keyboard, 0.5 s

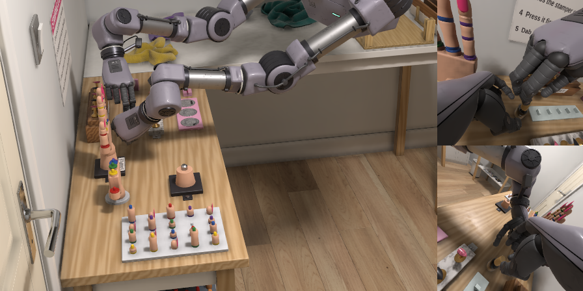R -292 846 1826, 1 100 -3, 28 -3 -96, 33, tips 14 23 124, 23 71 125, 5 71 125, -11 40 66, -27 38 59. L -286 896 1790, -7 69 72, 96 -16 24, 25, tips 15 -19 125, 23 -74 126, 5 -43 74, -11 -40 66, -27 -38 59. Base. Camera 949, -2 47 88, 100 5 0

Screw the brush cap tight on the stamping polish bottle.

L> a2 w1
